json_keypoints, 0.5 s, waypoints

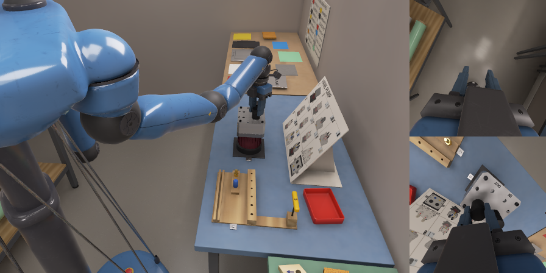R 704 -34 1035, 0 0 -100, -5 100 0, 32. L 243 522 1004, 21 39 -90, 88 -47 0, 41. Base. Camera -71 -723 1650, 48 65 -59, 79 -61 -3
{"right": {"points": [704.1, -34.5, 1155.1, 705.5, -60.1, 1035.1, 702.9, -8.7, 1035.1]}, "left": {"points": [218.0, 475.2, 1111.6, 269.5, 507.7, 1003.8, 215.8, 536.2, 1003.8]}, "base": [0.0, 0.0, 0.000]}

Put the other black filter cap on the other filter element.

{"right": {"points": [703.6, -35.0, 1153.7, 695.6, -40.9, 1033.7, 711.8, -29.1, 1033.7]}, "left": {"points": [218.3, 475.0, 1111.6, 269.8, 507.5, 1003.8, 216.1, 535.9, 1003.9]}}
